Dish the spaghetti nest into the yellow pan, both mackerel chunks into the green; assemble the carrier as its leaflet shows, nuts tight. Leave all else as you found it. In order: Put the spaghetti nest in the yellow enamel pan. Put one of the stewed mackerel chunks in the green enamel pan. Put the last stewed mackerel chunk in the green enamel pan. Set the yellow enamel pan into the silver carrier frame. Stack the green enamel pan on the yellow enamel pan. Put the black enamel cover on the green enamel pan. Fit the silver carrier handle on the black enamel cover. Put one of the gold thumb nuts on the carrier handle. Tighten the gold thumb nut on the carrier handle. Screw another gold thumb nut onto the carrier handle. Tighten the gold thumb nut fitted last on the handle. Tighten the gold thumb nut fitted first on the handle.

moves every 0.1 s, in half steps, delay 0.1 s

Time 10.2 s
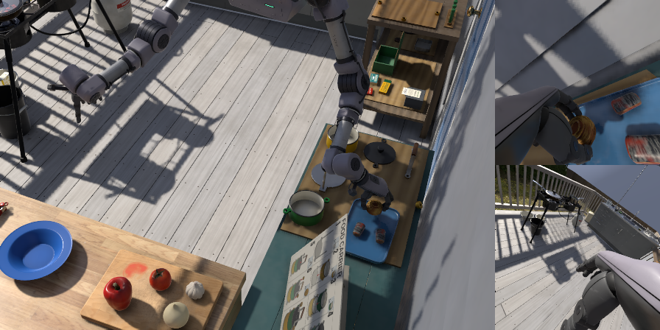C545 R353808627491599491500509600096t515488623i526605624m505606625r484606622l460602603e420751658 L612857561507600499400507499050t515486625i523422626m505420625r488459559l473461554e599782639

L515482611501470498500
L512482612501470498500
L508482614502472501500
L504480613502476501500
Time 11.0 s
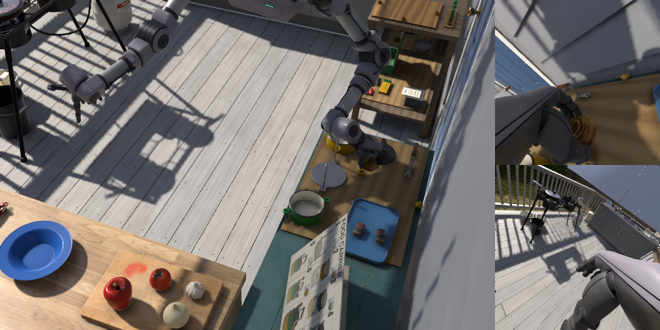C545 R353808627491599491500509600096t515488623i526605624m505606625r484606622l460602603e420751658 L613848606507600502406507466050t515486625i523422626m505420625r488459559l473461554e616771668

L461476604
L460476599502498501500
L459476600
L458482602
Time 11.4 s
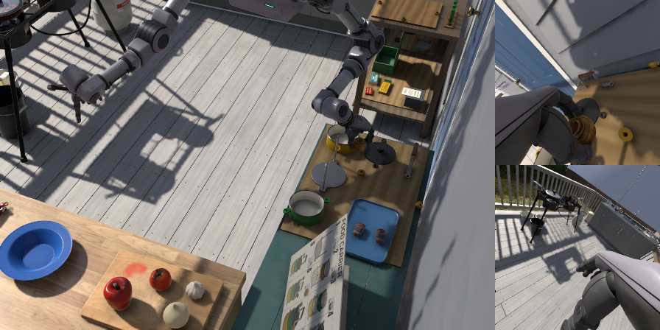C545 R353808627491599491500509600096t515488623i526605624m505606625r484606622l460602603e420751658 L605843628506600502407507463050t515486625i523422626m505420625r488459559l473461554e609769690

L460496599500498500500
L469522578
L480544559500498500500
L489546538500498500500
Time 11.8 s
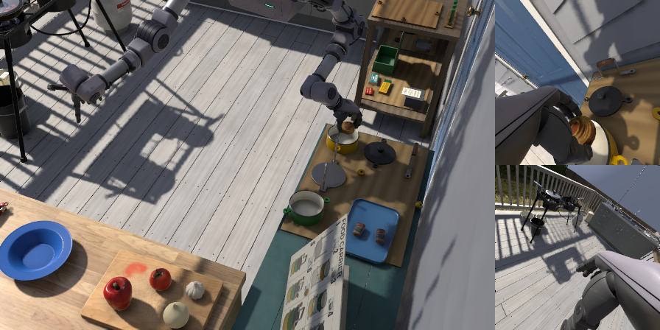C545 R353808627491599491500509600096t515488623i526605624m505606625r484606622l460602603e420752658 L598843645506600502408507462050t515486625i523422626m505420625r488459559l473461554e596767705

L494534523500498500500
L499518509
L499506502
hold
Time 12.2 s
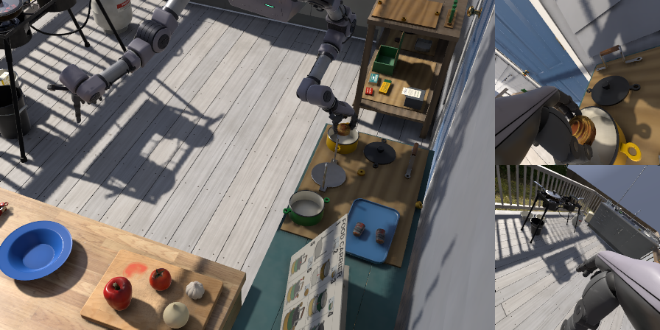C545 R353808627491599491500509600096t515488623i526605624m505606625r484606622l460602603e420752658 L596850650506600502408507461050t515486625i523422626m505420625r488459559l473461554e591767708

hold
hold
L501516498
L503532499
L501544498
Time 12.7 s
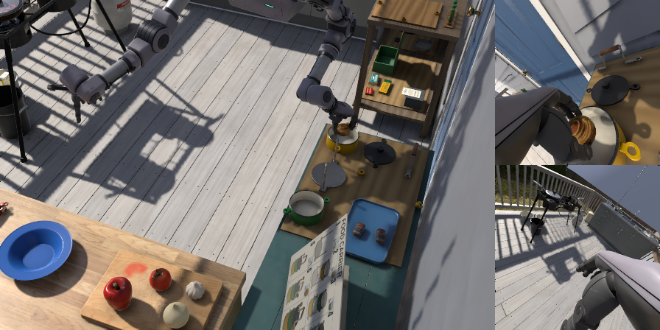C545 R353808627491599491500509600096t515488623i526605624m505606625r484606622l460602603e420751658 L596851650506600502408507461050t515486625i523422626m505420625r488459559l473461554e591767708

L501546498
L500542500
L502534501502500501500
L502526501t501494500m500502500
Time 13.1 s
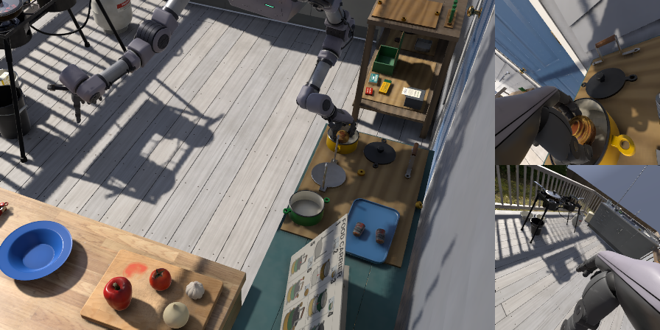C545 R353808627491599491500509600096t515488623i526605624m505606625r484606622l460602603e420752658 L596860650506600502408507461050t515486625i523422626m505420625r488459559l473461554e589771704

L501520498
L500512500
hold
L500500500
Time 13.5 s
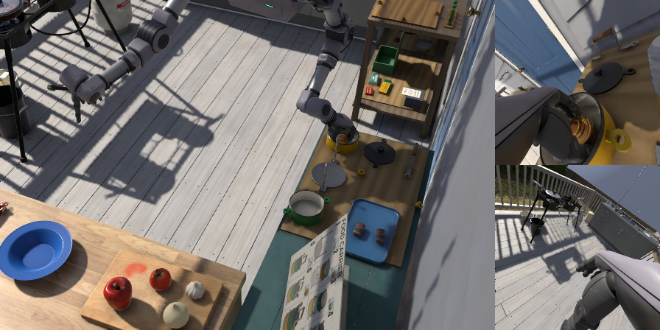C545 R353808627491599491500509600096t515488623i526605624m505606625r484606622l460602603e420752658 L597865650506600503408507461050t515486625i523421626m505420625r488459559l473461554e589772702

hold
Lt500496500
Lt500499500i500501500m500501500
Lt500501500i500499500m500499500
hold
Lt500501500i500499500m500499500
Lt500501500i500499500m500499500
L500498500t500502500i500498500m500498500
L500480500
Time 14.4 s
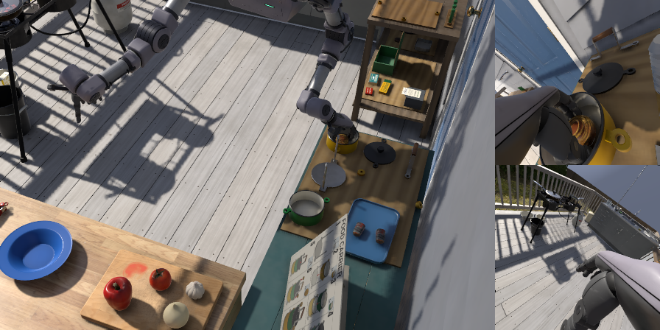C545 R353808627491599491500509600096t515488623i526605624m505606625r484606622l460602603e420751658 L597865650506600503408507461054t515488625i524420626m505418626r488459559l473461554e589772702

L500460500t500498500i500502500m500502500r500501507l500501506
L502440497t500496500i500505500m500505500
L507432486501502498500m500505500
L523446455503510499500t500496500m500504500l500500501
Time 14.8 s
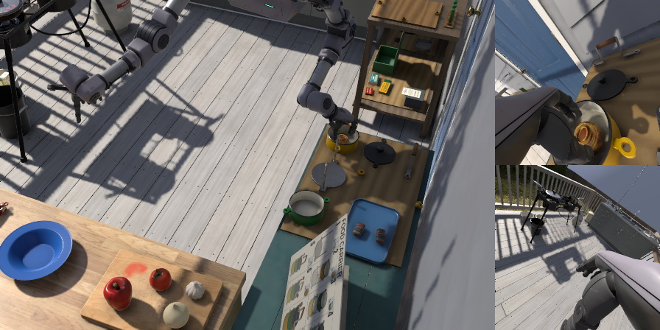C545 R353808627491599491500509600096t515488623i526605624m505606625r484606622l460602603e420751658 L597856650506600503408507461050t515486625i523422626m505421626r489460565l473462559e591770705

L538470422507516500500t500496499i500502499m500502499
L545486400509520501500t500499500i500501500m500501500
L547490394509522501500t500499500
L546492399509522501500i500499500
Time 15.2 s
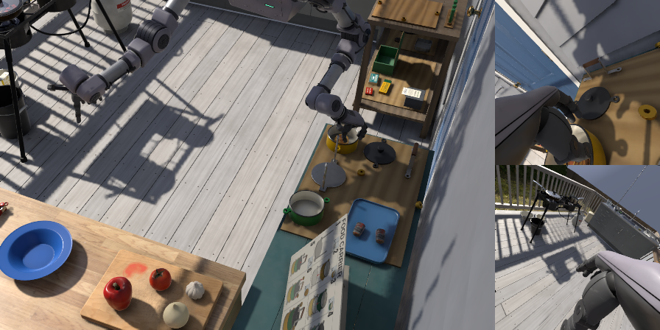C545 R353808627491599491500509600096t515488623i526605624m505606625r484606622l460602603e420751658 L606849631506600508404508475045t515483625i523424625m505423625r489460566l473462560e606770690

L546490399507522500500
L544490395506522502500
L537490395508522503500
L522490392509524501500
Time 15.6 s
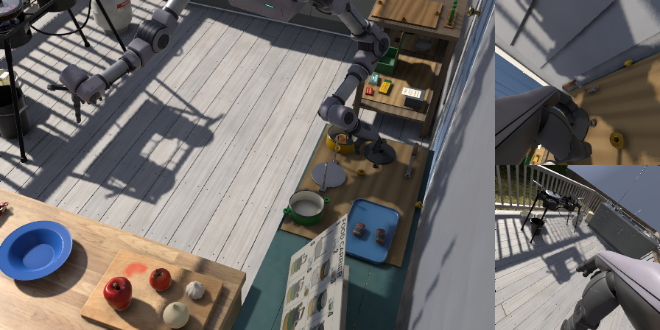C545 R353808627491599491500509600096t515488623i526605624m505606625r484606622l460602603e420751658 L615847610507599512401508491045t515483625i523423625m505423625r489460566l473462560e618768670

L505490392509524501500
L485492393509524501500
L472492395509524501500
L458492397506524502500
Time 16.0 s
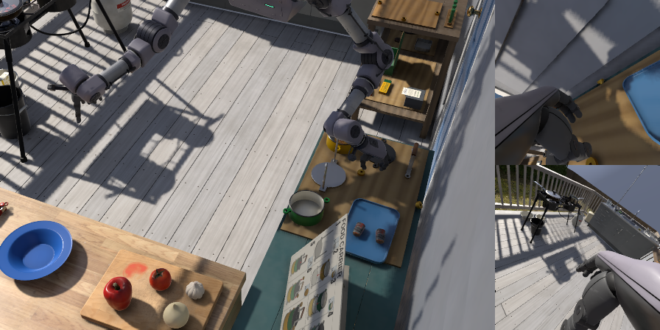C545 R353808627491599491500509600096t515488623i526605624m505606625r484606622l460602603e420752658 L613845588508598518401507508044t515483625i523423625m505423625r489460566l473462560e614774654

L453492398506524502500
L450492402507522500500
L452496403509522501500
L454502397509522501500
